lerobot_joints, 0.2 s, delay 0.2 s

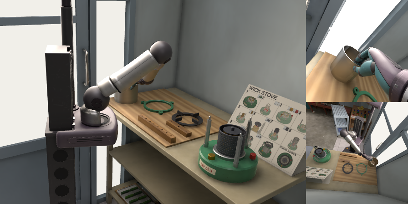R joints 2 52 60 111 78 17 -143, 295 470 121, -10 49 -87, -16 85 50, 0, tips 15 40 124, 24 54 126, 6 55 125, -10 40 59, -22 41 53. Torso joints 616. Base. Camera -28 -1377 776, 23 90 -37, 97 -22 6
{"j1.pos": 2.2, "j2.pos": 52.2, "j3.pos": 60.4, "j4.pos": 111.2, "j5.pos": 78.3, "j6.pos": 17.1, "j7.pos": -142.6, "grip.pos": 0, "thumb_x.pos": 14.6, "thumb_y.pos": 40.2, "thumb_z.pos": 123.9, "index_x.pos": 23.8, "index_y.pos": 53.7, "index_z.pos": 125.7, "middle_x.pos": 5.8, "middle_y.pos": 54.6, "middle_z.pos": 125.0, "ring_x.pos": -9.8, "ring_y.pos": 40.4, "ring_z.pos": 58.6, "little_x.pos": -21.6, "little_y.pos": 40.5, "little_z.pos": 53.3, "t1.pos": 616.1, "forward.pos": 0.0, "left.pos": 0.0, "turn_left.pos": 0.0}

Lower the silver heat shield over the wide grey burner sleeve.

{"j1.pos": 6.7, "j2.pos": 43.0, "j3.pos": 61.0, "j4.pos": 112.1, "j5.pos": 76.4, "j6.pos": 21.0, "j7.pos": -132.8, "grip.pos": 0, "thumb_x.pos": 17.4, "thumb_y.pos": 59.0, "thumb_z.pos": 116.3, "index_x.pos": 21.3, "index_y.pos": 43.4, "index_z.pos": 121.4, "middle_x.pos": 5.2, "middle_y.pos": 46.1, "middle_z.pos": 120.6, "ring_x.pos": -9.8, "ring_y.pos": 41.6, "ring_z.pos": 56.2, "little_x.pos": -21.6, "little_y.pos": 41.7, "little_z.pos": 50.9, "t1.pos": 616.1, "forward.pos": 0.0, "left.pos": 0.0, "turn_left.pos": 0.0}
